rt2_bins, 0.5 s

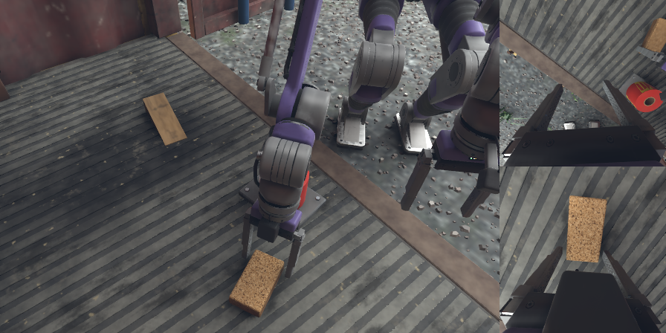R 597 -307 24, 19 -6 -98, -32 -95 0, 80. L 566 -53 211, 0 0 -100, 0 -100 0, 80. Camera 955 -291 691, -66 -9 -74, -14 99 0

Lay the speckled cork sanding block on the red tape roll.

0 128 128 133 128 128 132 92 128 128 128 128 128 128 0
